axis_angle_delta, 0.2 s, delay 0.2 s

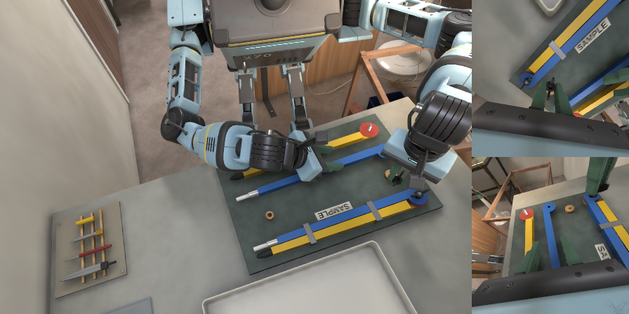R 558 101 74, -20 77 -60, 97 25 0, 41. L 641 221 104, 1 -2 -100, -68 -74 1, 17. Base. Camera 929 -73 727, -52 -8 -85, 4 99 -12

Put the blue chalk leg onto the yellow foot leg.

right position: -0.3 0.6 -3.2; rotation: -0.10 0.13 0.99 0.4; gripper: 4.6
left position: 0.0 0.0 0.0; gripper: 0.0
base: 0.0 0.0 0.0
